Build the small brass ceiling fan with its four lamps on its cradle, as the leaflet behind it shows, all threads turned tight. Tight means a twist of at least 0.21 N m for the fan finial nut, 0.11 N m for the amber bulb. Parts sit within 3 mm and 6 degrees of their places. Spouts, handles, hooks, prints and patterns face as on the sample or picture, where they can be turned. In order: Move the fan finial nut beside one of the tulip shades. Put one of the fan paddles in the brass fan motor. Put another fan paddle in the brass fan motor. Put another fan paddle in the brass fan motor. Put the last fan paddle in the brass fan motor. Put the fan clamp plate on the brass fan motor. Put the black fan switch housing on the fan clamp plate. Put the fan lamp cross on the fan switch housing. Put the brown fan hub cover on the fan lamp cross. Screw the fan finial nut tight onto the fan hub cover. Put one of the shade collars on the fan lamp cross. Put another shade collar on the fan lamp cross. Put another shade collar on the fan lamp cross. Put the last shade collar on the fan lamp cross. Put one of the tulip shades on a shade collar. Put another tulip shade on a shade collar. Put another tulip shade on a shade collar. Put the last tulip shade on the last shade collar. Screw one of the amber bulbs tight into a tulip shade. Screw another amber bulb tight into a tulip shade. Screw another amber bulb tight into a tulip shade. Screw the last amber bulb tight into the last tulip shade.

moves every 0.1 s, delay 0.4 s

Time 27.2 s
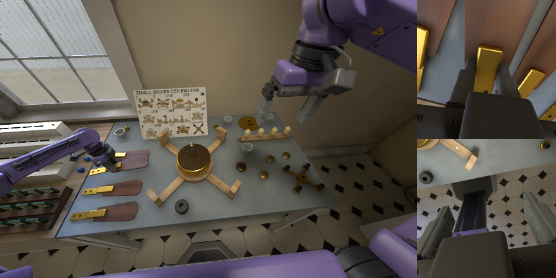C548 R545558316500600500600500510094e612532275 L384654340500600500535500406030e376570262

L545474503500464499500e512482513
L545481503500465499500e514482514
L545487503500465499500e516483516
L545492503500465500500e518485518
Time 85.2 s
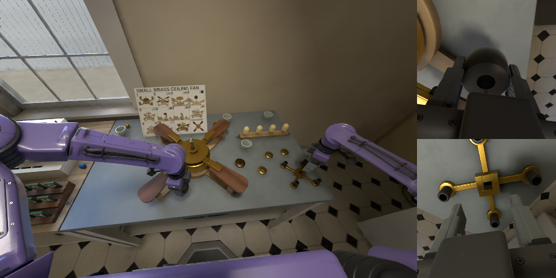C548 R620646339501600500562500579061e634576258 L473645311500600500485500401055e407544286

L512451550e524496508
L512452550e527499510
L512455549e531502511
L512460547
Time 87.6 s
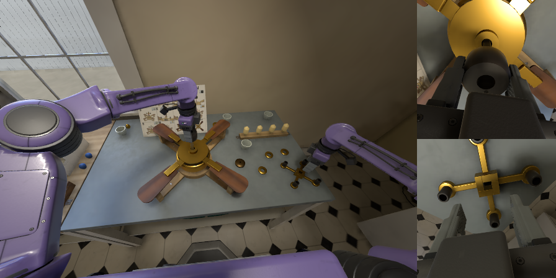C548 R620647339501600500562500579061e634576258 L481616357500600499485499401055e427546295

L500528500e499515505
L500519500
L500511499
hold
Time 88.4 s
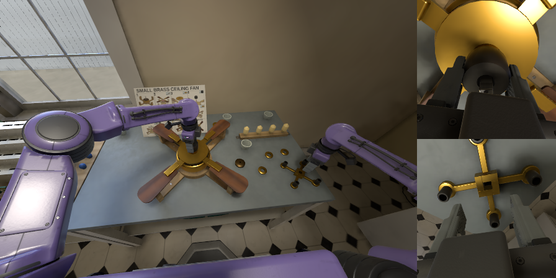C548 R620647339501600500562500579061e634576258 L481634357500600500485500401055e427554298

R500509502
R500519503
R500526503 L500499500
R500533502 L499493500
R501535501 L499485500
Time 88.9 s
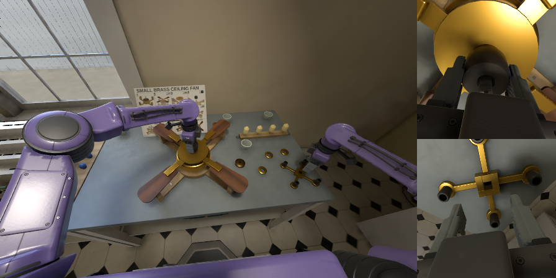C548 R620647339501600500562500579061e634576258 L481634357500600500485500401056e427554298

R500533500 L496472498500498500500
R500527499 L490463494500494500500
R499519499 L476461485500485500500
R500511500 L461465476500475500500e462468473
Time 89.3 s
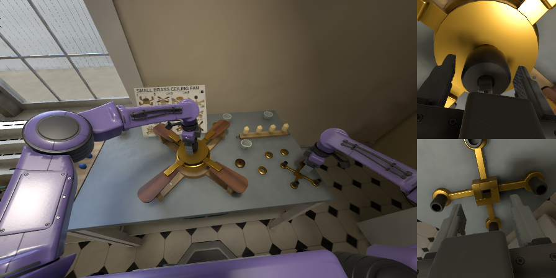C548 R620655340501600499562500578061e633577261 L481634357500600500485500401079e427554298

L447470467500467500500e452468465
R499501499500500500460 L440473463500462500500e449470457
R499499499500500500460 L436475460499460500500
R500499499500500500460 L436476460499459500500
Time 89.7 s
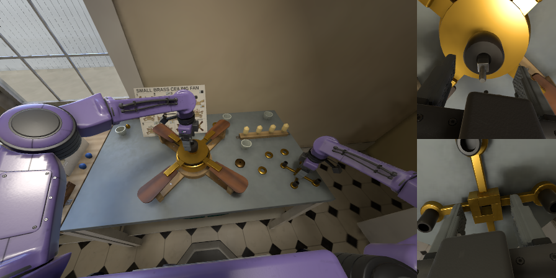C548 R620665340500600499562500578061e632577264 L479624355500600500489500401079e423547294

R500499500500500500490 L436476460499458500500
R500499500500500500490 L436476460499458500500e460487442
R500499500500500500490 L436476460499459500500
R500498500 L436477460498459500500e465501440
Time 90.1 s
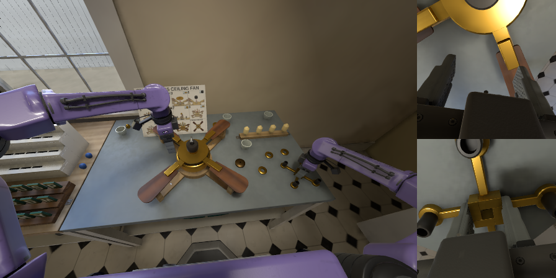C548 R620667340500600499562500579040e632578265 L459613343500600501534501406079e407536280

R499493500 L437477461498460500500e463516442
R496486501501499500500 L441478463498462501500e460533449
R485476502501498500500 L452483470499469501500e466538462
R472469504500495500500 L465489478499478501500e477531475
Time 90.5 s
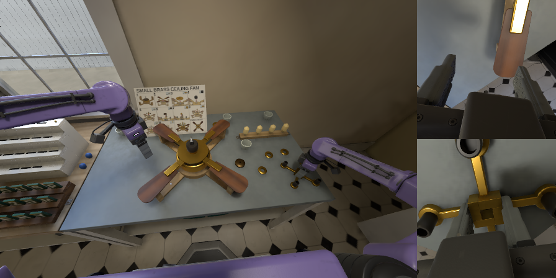C548 R620667340500600499562500579040e632578265 L436604329501600501575500434079e392530259

R456464507500493500500 L480494488499488501500e489517488
R445465509500491500500
R437466510500490500500
R434467510500489500500
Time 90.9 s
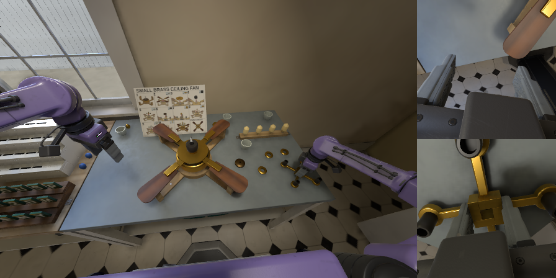C548 R618663340500600500561500579040e632577264 L416596315501600501597499474079e378539240

R433467509500489500500
R433467509500489500500e483489534
R434467509500489501500
R434467509499490501500
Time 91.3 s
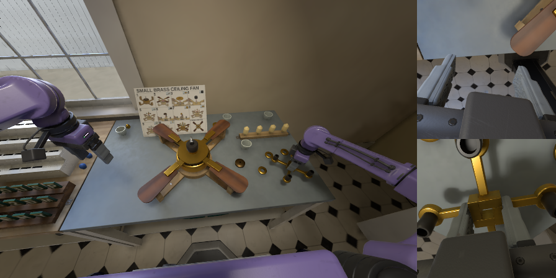C548 R601651343501600500553500585040e631575267 L412595312500600500599500485079e375544236

R434467509500490501500 L500500500
R434467509500490500500e469482537
R434467509500489500500
R434467509500489500500
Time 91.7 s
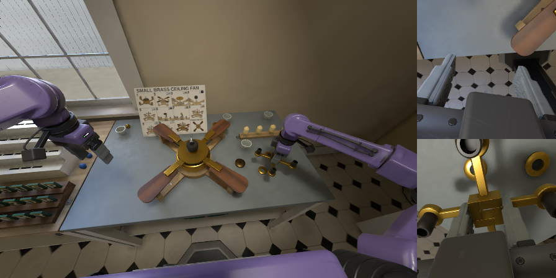C548 R578640346501600500541500591040e626571279 L412595312500600500599500484079e376544237

R434467509500489500500
R434467509501489501500e455482529
R435467509501489501500e452485527
R435467509500489501500e449486524
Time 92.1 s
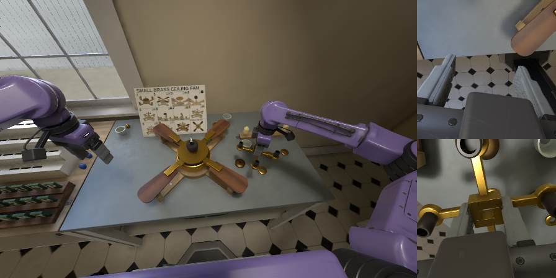C548 R555629349501600500530500595040e615564292 L411595312500600500599500484079e376544237

R434468509500490500500e444486521
R433470509500490500500e440487518
R431474509501489500500e437491514
R431476509501489501500e435494510
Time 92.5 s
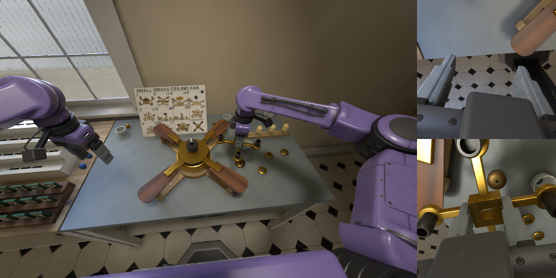C548 R531617352501600500516500599040e599557303 L412595312500600500599500484079e376544237

R432480509501489501500e431498506
R437482509500490501500e432501500
R450486507501492500500e442503497
R465490505501494500500
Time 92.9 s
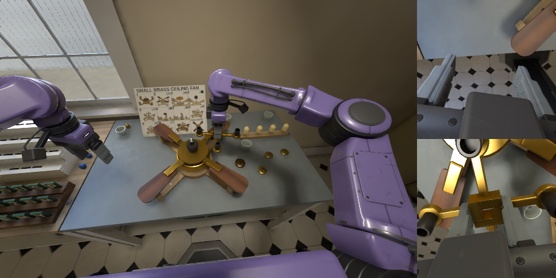C548 R508607355501600499503501600040e577553309 L412595312500600500599500484079e376544236

R482494503
hold
hold
hold
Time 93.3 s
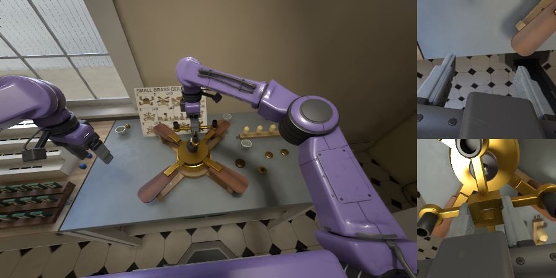C548 R487601357501600499492501600040e553553310 L412595312500600500599500484079e376544237

hold
hold
hold
L500499499
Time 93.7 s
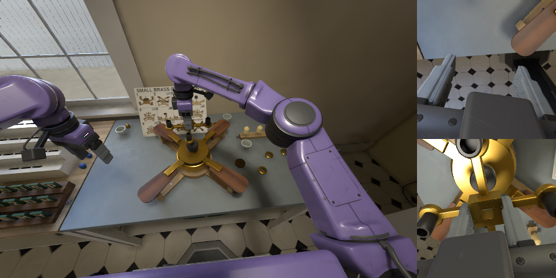C548 R480599358501600500488500599040e547553309 L412595312500600500599500484079e376544237

L500499499
hold
hold
R500503498
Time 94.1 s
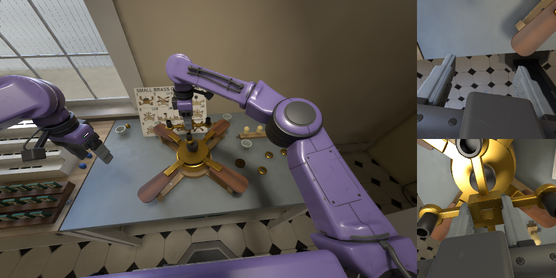C548 R480599358501600500488500599040e548553309 L412595312500600500599500484079e376544237

R501509498
R502519496
R502527496
R501532495
R501533496
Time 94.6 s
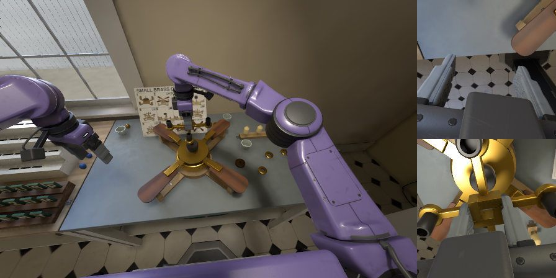C548 R480600358501600500488500599040e548553309 L411595312500600500599500484079e376544236

R501530498e506516505
R501527499
R500522499
R500519499
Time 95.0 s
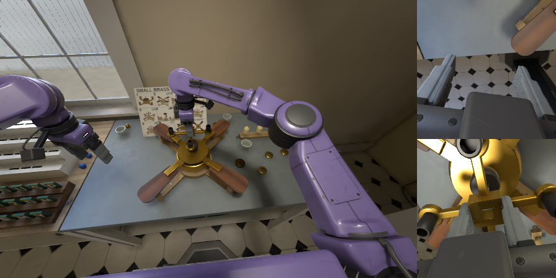C548 R480610357501600500488500599040e550556310 L411595312500600500599500484079e376544236

R500516499
R500514499
R500510500
R500506500
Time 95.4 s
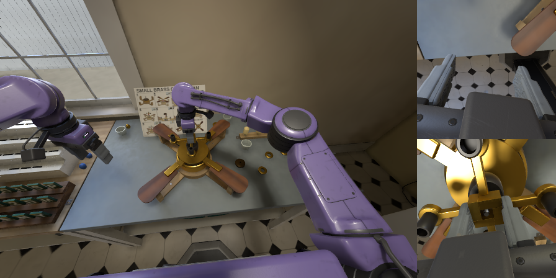C548 R481619357501600500488500599040e552561312 L411595312500600500599500484079e376544236

R500502500
hold
hold
R500499500
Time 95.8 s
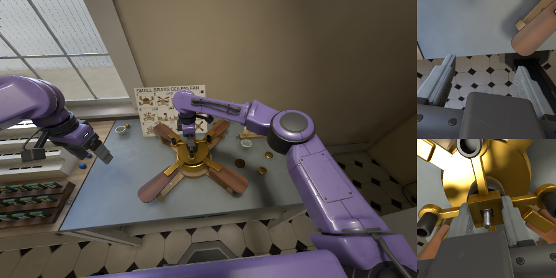C548 R481625357501600500488500599040e552563313 L411595312500600500599500484079e376544236

hold
hold
hold
R500500500500500500521
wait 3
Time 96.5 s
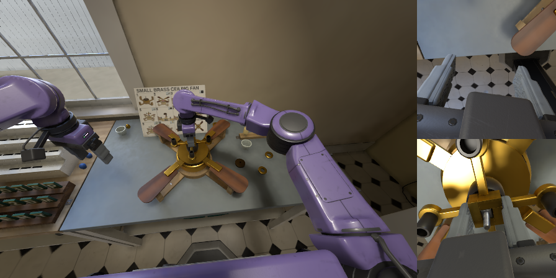C548 R481625357501600500488500599040e552564313 L411595312500600500599500484079e376544236

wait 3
R501495500
R502489499
R509477499
R519468499500500500516
R536468499e536482499
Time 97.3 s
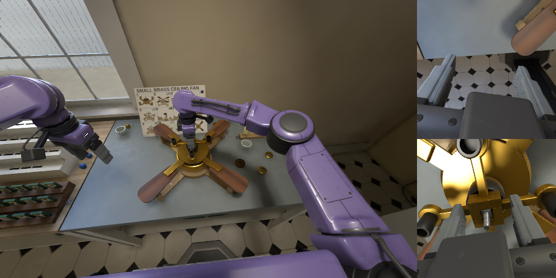C548 R481625357501600500488500599061e552564313 L411595312500600500599500484079e376544237

R552477498e551487498
R563493497e561495496
R567507498e563503493
R563526497
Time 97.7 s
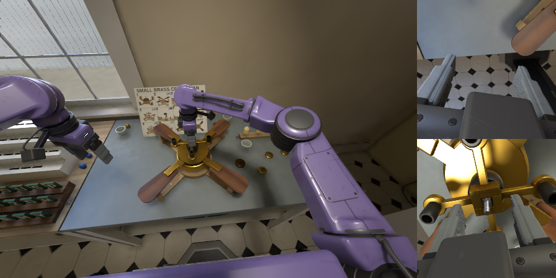C548 R483619356500600500488500599076e555560312 L411595312500600500599500484079e376544236

R557541498
R551552497
R548557498e539529490
R546559498e535530489
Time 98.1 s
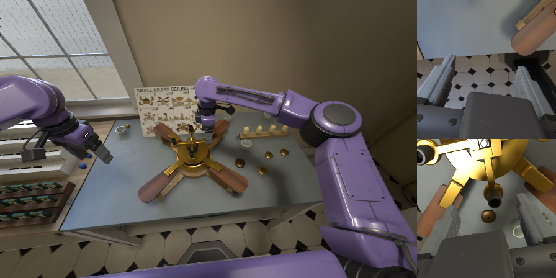C548 R503614356500600501488499599077e574557311 L411595312500600500599500484079e375544236

R546560498e533531487
R545558498e528528487
R543555497e525525487
R536545498e519520488
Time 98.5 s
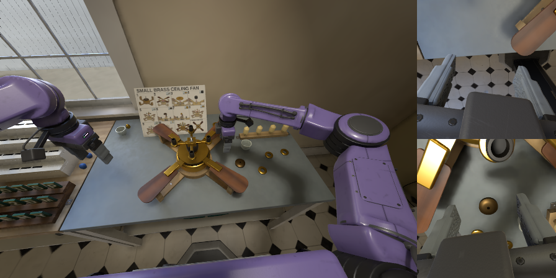C548 R520627356500600500488500599077e590564308 L411595312500600500599500484079e376544236

R526533498
R514518499
R506508500
hold
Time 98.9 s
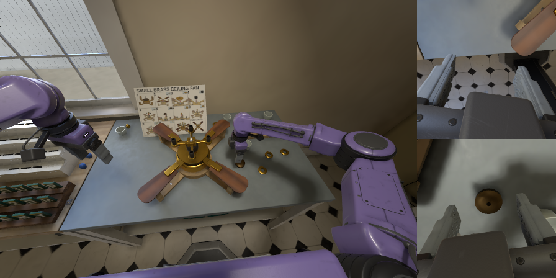C548 R538650355500600500488500599077e601574304 L411595312500600500599500484079e375544236

hold
hold
R501503500
R501507501
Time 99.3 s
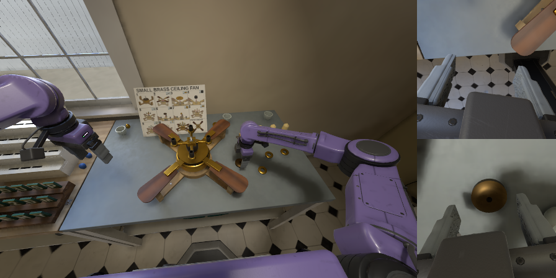C548 R544659355500600500488500599077e604578302 L411594312500600500599500484079e375544236

R501514502
R501518503
R501520502
R501519501
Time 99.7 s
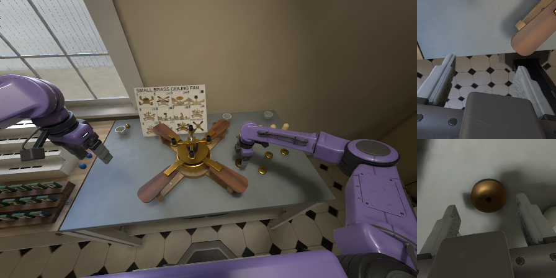C548 R545660355501600500488500599077e604578302 L411594312500600500599500484079e376544236

R501514500
R500508500
R500504500
R500501500500501500460
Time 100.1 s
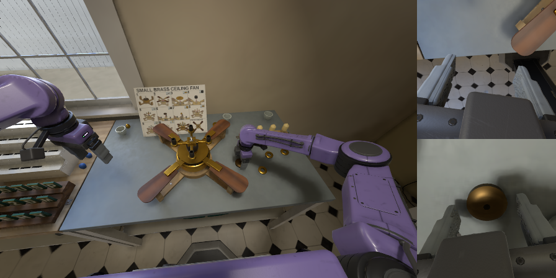C548 R545666356501600500488500599077e603580303 L411594312500600500599500484079e376544236

R500500499500501500460
R500500499500500500460
R500500500500500500490
R500499500500500500490
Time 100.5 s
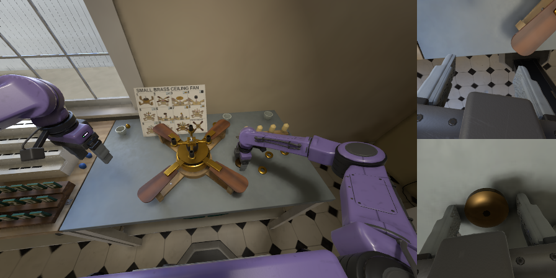C548 R545669356501600500488500599077e602582303 L411594312500600500599500484079e376544236

R499493500500500500490e502502498
R498485500e502497499
R492471500e501491500
R485458500
R475445501
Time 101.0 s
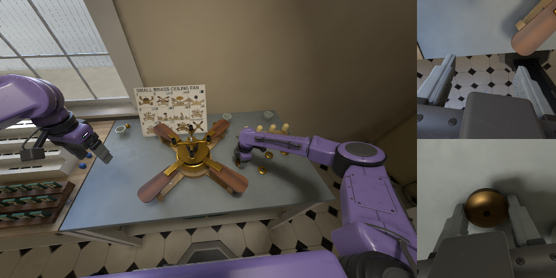C548 R545669356501600500489500599054e602582303 L411594312500600500599500484079e376544236

R468440501
R464437501e483472509
R463437500e478471510
R463437500e476471509
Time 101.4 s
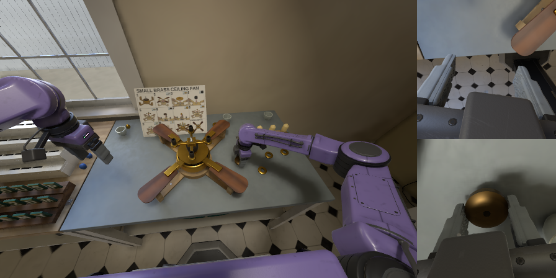C548 R543661356500600500489500599054e602580303 L411595312500600500599500484079e375544236

R462437501e472470509
R460440500e469472508
R456446501
R449458501
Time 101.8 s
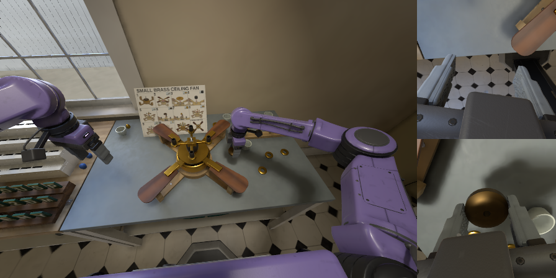C548 R531639356501600500489500599054e597569306 L411595312500600500599500484079e376544236

R441471501
R434484501e440493509
R430492501e435501507
R431498501e435507503
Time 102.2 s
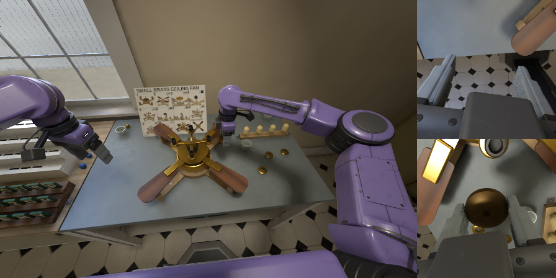C548 R517618356501600500489500599054e586559309 L411595312500600500599500484079e375544237

R437501501
R452503500
R468505500
R485504501
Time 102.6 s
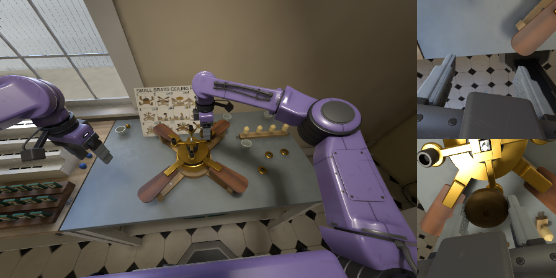C548 R495610356501600499489501599054e566555312 L411595312500600500599500484079e376544237

hold
hold
hold
R500500499
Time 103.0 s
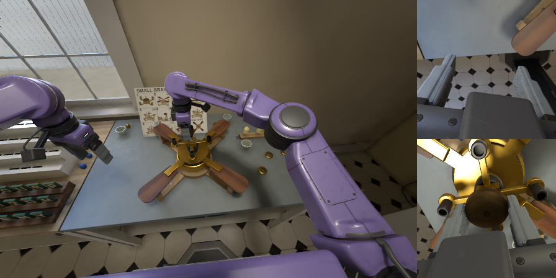C548 R477611356501600499489501599054e547557310 L411595312500600500599500484079e376544237

hold
hold
R501500500
R503501501
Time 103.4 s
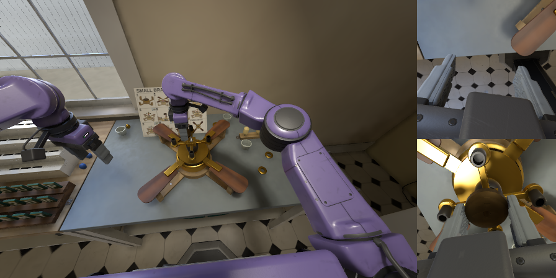C548 R475611356501600500489500599054e545558310 L411595312500600500599500484079e375544236

R504502501
R506503501
R506503500
R507503500
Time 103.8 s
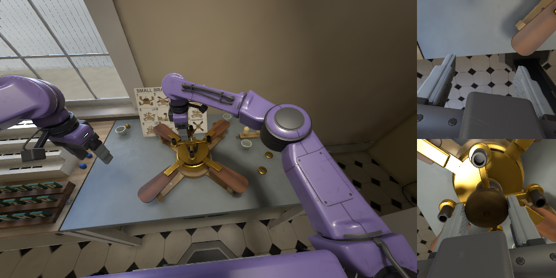C548 R475611356501600500489500599054e545557310 L411595312500600500599500484079e376544236

R506504500
R506504501
R506504501
R506503500
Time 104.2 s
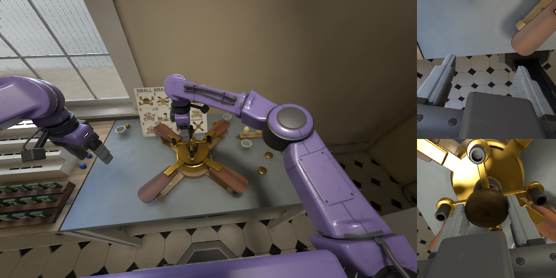C548 R477612356501600500489500599054e547558310 L411595312500600500599500484079e376544236

R506503500
R507503500
R506503501
R504505501
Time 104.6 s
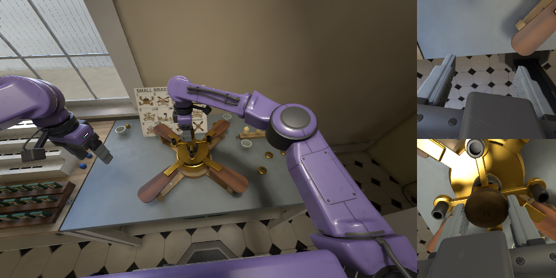C548 R479614356501600500489500599054e549558311 L411595312500600500599500484079e376544236

R502506500
R501506500e502507502
R500506499
R500506500
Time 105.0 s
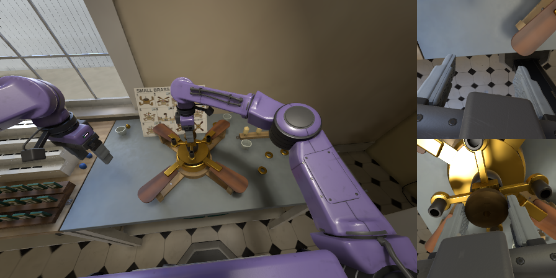C548 R481615356500600500489500599054e552558311 L411595312500600500599500484079e376544236

R500506500
R500506500
R500507499
R500507499
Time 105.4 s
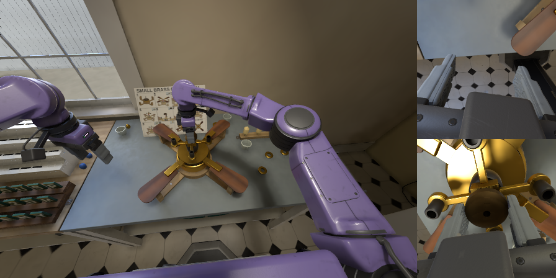C548 R481617357501600500489500599054e552560312 L411595312500600500599500484079e376544236

R500507500
R501506500
R501506500
hold
